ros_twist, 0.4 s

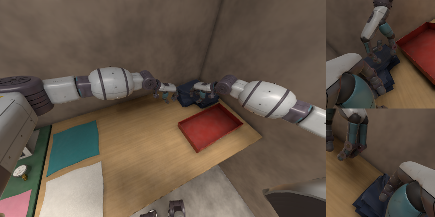R 705 -307 122, 12 8 -99, 87 47 14, 27, tips 22 26 153, 22 90 155, 9 55 93. L 690 -125 136, 5 -13 -99, -37 92 -14, 24, tips 21 -35 153, 30 -80 155, 6 -80 155. Base. Camera 157 -10 698, 63 -7 -77, -12 -99 0

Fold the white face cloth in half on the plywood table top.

right_twist: {linear: {x: 0.000, y: 0.000, z: 0.000}, angular: {x: 0.00, y: 0.00, z: 0.00}}
right_gripper: {position: 0.027}
right_thumb: {thumb_x: 0.000, thumb_y: 0.000, thumb_z: 0.000}
right_index: {index_x: 0.000, index_y: 0.000, index_z: 0.000}
right_middle: {middle_x: 0.000, middle_y: 0.000, middle_z: 0.000}
left_twist: {linear: {x: 0.000, y: 0.000, z: 0.000}, angular: {x: 0.00, y: 0.00, z: 0.00}}
left_gripper: {position: 0.024}
left_thumb: {thumb_x: 0.000, thumb_y: 0.000, thumb_z: 0.000}
left_index: {index_x: 0.000, index_y: 0.000, index_z: 0.000}
left_middle: {middle_x: 0.000, middle_y: 0.000, middle_z: 0.000}
cmd_vel: {linear: {x: -0.139, y: 0.054}, angular: {z: 0.131}}
